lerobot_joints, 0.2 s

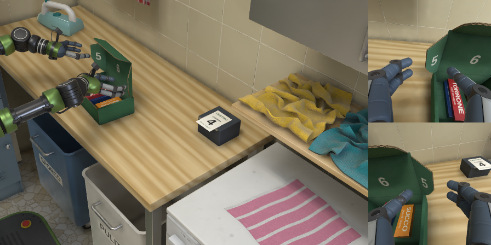R joints 1 -22 119 63 -49 39, 527 -148 180, 94 2 -35, 1 -100 -2, 63, tips 0 -41 145, 12 39 146, -12 39 147. L joints 0 -22 119 63 -48 38, 528 144 180, 94 -3 -35, -2 -100 3, 63, tips 0 41 146, 12 -40 147, -12 -39 147. Torso joints 752. Base. Camera -130 -1442 1102, 48 64 -60, 81 -58 3
{"right_j1.pos": 0.7, "right_j2.pos": -21.8, "right_j3.pos": 119.0, "right_j4.pos": 63.0, "right_j5.pos": -48.6, "right_j6.pos": 38.7, "right_grip.pos": 50, "right_thumb_x.pos": 0.0, "right_thumb_y.pos": -40.5, "right_thumb_z.pos": 145.3, "right_index_x.pos": 11.5, "right_index_y.pos": 39.5, "right_index_z.pos": 146.4, "right_middle_x.pos": -11.5, "right_middle_y.pos": 39.4, "right_middle_z.pos": 146.6, "left_j1.pos": 0.1, "left_j2.pos": -21.6, "left_j3.pos": 118.6, "left_j4.pos": 63.4, "left_j5.pos": -48.2, "left_j6.pos": 38.5, "left_grip.pos": 50, "left_thumb_x.pos": 0.0, "left_thumb_y.pos": 41.0, "left_thumb_z.pos": 146.0, "left_index_x.pos": 11.5, "left_index_y.pos": -39.5, "left_index_z.pos": 146.9, "left_middle_x.pos": -11.5, "left_middle_y.pos": -39.0, "left_middle_z.pos": 146.8, "t1.pos": 752.2, "forward.pos": 0.0, "left.pos": 0.0, "turn_left.pos": 0.0}

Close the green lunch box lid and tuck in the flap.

{"right_j1.pos": 5.8, "right_j2.pos": -21.3, "right_j3.pos": 121.4, "right_j4.pos": 66.9, "right_j5.pos": -57.4, "right_j6.pos": 41.9, "right_grip.pos": 55, "right_thumb_x.pos": 0.0, "right_thumb_y.pos": -44.5, "right_thumb_z.pos": 145.3, "right_index_x.pos": 11.5, "right_index_y.pos": 43.5, "right_index_z.pos": 146.4, "right_middle_x.pos": -11.5, "right_middle_y.pos": 43.3, "right_middle_z.pos": 146.6, "left_j1.pos": 5.1, "left_j2.pos": -21.1, "left_j3.pos": 121.1, "left_j4.pos": 66.9, "left_j5.pos": -56.9, "left_j6.pos": 41.9, "left_grip.pos": 56, "left_thumb_x.pos": 0.0, "left_thumb_y.pos": 44.6, "left_thumb_z.pos": 146.0, "left_index_x.pos": 11.5, "left_index_y.pos": -43.5, "left_index_z.pos": 146.9, "left_middle_x.pos": -11.5, "left_middle_y.pos": -43.5, "left_middle_z.pos": 146.8, "t1.pos": 752.2, "forward.pos": -0.1, "left.pos": -0.1, "turn_left.pos": 0.0}
